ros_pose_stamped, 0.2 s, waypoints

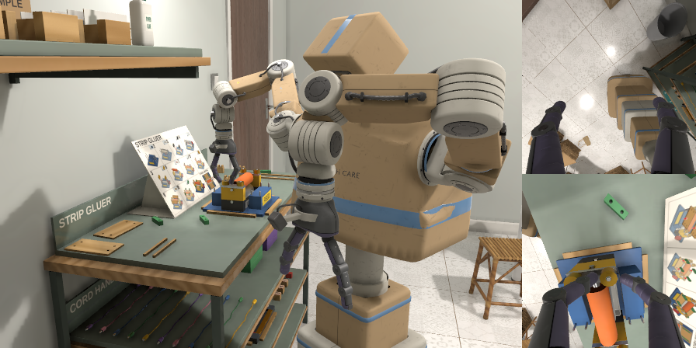R 31 -619 942, 0 0 -100, 41 -91 0, 32, tips 0 -24 146, 0 24 147. L 391 219 995, 0 0 -100, 0 -100 0, 126, tips 0 75 146, 0 -74 147. Base. Camera 876 727 1354, -58 -78 -24, -80 60 -1
right_pose: {position: {x: 0.0314, y: -0.6194, z: 0.9416}, orientation: {x: -0.977, y: -0.211, z: 0.000, w: 0.002}}
right_gripper: {position: 0.0319}
right_thumb: {thumb_x: 0.0000, thumb_y: -0.0243, thumb_z: 0.1459}
right_index: {index_x: 0.0000, index_y: 0.0242, index_z: 0.1465}
left_pose: {position: {x: 0.3911, y: 0.2194, z: 0.9949}, orientation: {x: -1.000, y: 0.000, z: 0.001, w: 0.000}}
left_gripper: {position: 0.1261}
left_thumb: {thumb_x: 0.0000, thumb_y: 0.0746, thumb_z: 0.1460}
left_index: {index_x: 0.0000, index_y: -0.0740, index_z: 0.1466}
base: {forward: 0.0000, left: 0.0000, turn_left: 0.000}

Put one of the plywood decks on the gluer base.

right_pose: {position: {x: 0.0315, y: -0.6193, z: 0.9463}, orientation: {x: -0.977, y: -0.211, z: 0.000, w: 0.002}}
right_gripper: {position: 0.0313}
right_thumb: {thumb_x: 0.0000, thumb_y: -0.0241, thumb_z: 0.1459}
right_index: {index_x: 0.0000, index_y: 0.0247, index_z: 0.1466}
left_pose: {position: {x: 0.3910, y: 0.2193, z: 0.9950}, orientation: {x: -1.000, y: 0.000, z: 0.001, w: 0.000}}
